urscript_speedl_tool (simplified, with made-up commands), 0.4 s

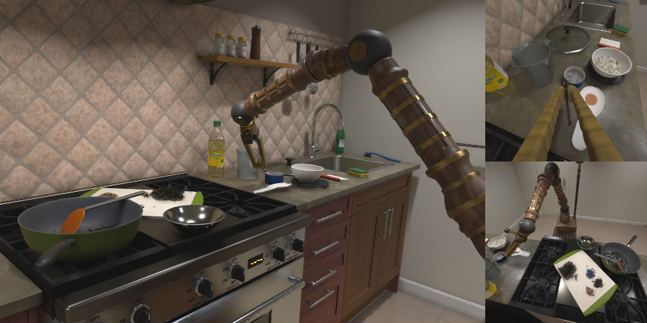R 93 343 1745, 27 74 61, 95 -10 -30, 4. Camera 453, 1 19 98, 100 -4 0

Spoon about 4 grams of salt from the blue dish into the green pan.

speedl(in_tool([0.080, 0.061, 0.017, 0.12, -0.68, -0.35]), a=5)
rq_move(255)
